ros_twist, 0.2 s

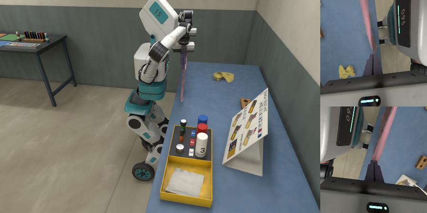R 265 -134 288, 1 3 -100, 99 15 1, 2. L 272 118 306, 0 -4 -100, -100 3 0, 2. Base. Camera 331 -1447 888, -14 81 -57, 99 16 -1

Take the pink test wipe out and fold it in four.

right_twist: {linear: {x: -0.018, y: 0.000, z: 0.000}, angular: {x: 0.00, y: 0.02, z: 0.00}}
right_gripper: {position: 0.003}
left_twist: {linear: {x: -0.018, y: 0.001, z: 0.006}, angular: {x: 0.00, y: 0.02, z: 0.00}}
left_gripper: {position: 0.005}
cmd_vel: {linear: {x: 0.000, y: 0.000}, angular: {z: 0.00}}
